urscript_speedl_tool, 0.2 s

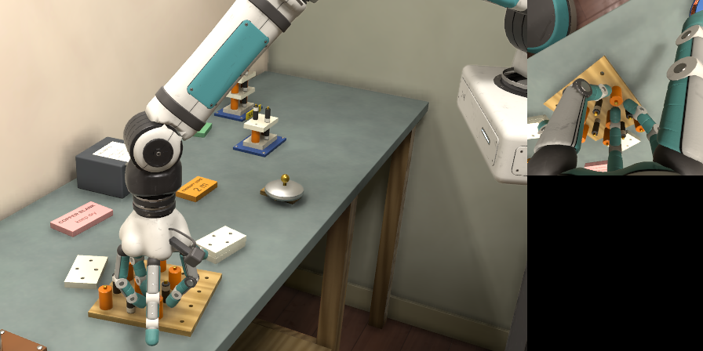R -129 627 885, 1 100 1, -97 0 23, 28, tips 0 -23 146, 113 -37 129, 13 18 147, -13 18 146, -112 -36 130. Camera 673, 2 43 90, 100 -5 0

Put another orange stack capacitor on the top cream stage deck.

speedl(in_tool([-0.002, -0.001, 0.022, 0.00, 0.00, 0.00]), a=5)
rq_move(209)
set_thumb([0.000, 0.000, 0.000])
set_index([0.000, 0.000, 0.000])
set_middle([0.000, 0.000, 0.000])
set_ring([0.000, 0.000, 0.000])
set_little([0.000, 0.000, 0.000])
